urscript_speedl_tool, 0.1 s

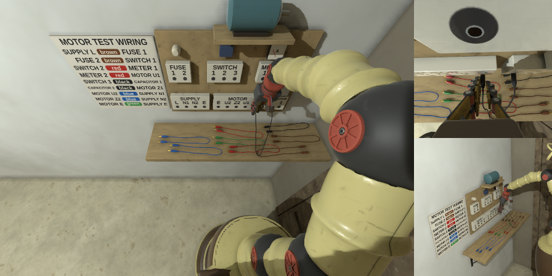R 237 559 581, -1 94 34, 100 0 2, 12. Base. Camera 743, 0 81 59, 100 0 0

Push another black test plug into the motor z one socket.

speedl(in_tool([0.000, 0.000, 0.000, 0.00, 0.00, 0.00]), a=5)
rq_move(255)
set_base([0.000, 0.000, 0.00])
